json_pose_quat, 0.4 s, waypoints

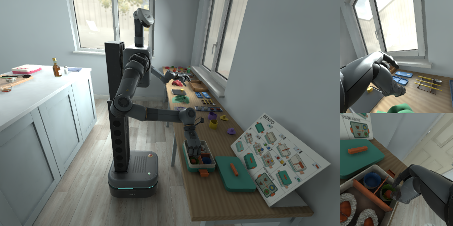R 394 -527 75, 6 -3 -100, 15 -99 4, 3, tips 17 32 124, 25 59 125, 6 44 75, -13 40 67. L 488 381 205, 67 -1 -74, -53 -70 -47, 37, tips 17 -9 124, 27 -83 125, 6 -44 74, -13 -40 67. Base. Camera 167 -1185 669, 10 88 -46, 99 -7 8
{"right": {"position": [0.394, -0.527, 0.075], "rotation": [0.017, 0.997, 0.077, 0.028], "gripper": 0.003, "thumb": [0.017, 0.032, 0.124], "index": [0.025, 0.059, 0.125], "middle": [0.006, 0.044, 0.075], "ring": [-0.013, 0.040, 0.067]}, "left": {"position": [0.488, 0.381, 0.205], "rotation": [0.136, -0.860, 0.360, -0.336], "gripper": 0.037, "thumb": [0.017, -0.009, 0.124], "index": [0.027, -0.083, 0.125], "middle": [0.006, -0.044, 0.074], "ring": [-0.013, -0.040, 0.067]}, "base": [0.000, 0.000, 0.000]}

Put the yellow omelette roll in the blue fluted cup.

{"right": {"position": [0.392, -0.528, 0.075], "rotation": [0.013, 0.973, 0.229, 0.010], "gripper": 0.001, "thumb": [0.016, 0.034, 0.123], "index": [0.025, 0.057, 0.125], "middle": [0.006, 0.044, 0.074]}, "left": {"position": [0.489, 0.380, 0.206], "gripper": 0.038, "thumb": [0.016, -0.009, 0.124], "ring": [-0.013, -0.040, 0.066]}}
